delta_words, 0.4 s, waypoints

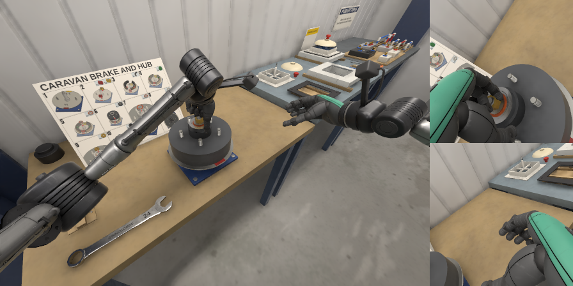R 219 277 411, -75 58 31, 39 1 92, 75, tips 15 2 125, 21 91 125, 4 92 126, -12 92 122, -28 93 108. L -29 306 410, -3 100 2, 14 3 -99, 27, tips 15 -19 124, 15 -79 126, 7 -43 74, -10 -40 66, -22 -39 59. Base. Head 0 36. Camera 485, 0 69 72, 100 0 0

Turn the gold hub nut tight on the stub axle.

R left 1 tipaway 0t500500500i500500500m500500500r500500500l500500500 L left 24 near 13 close 3t500500500i500506500m500500499r500500499l501500499 B500500500
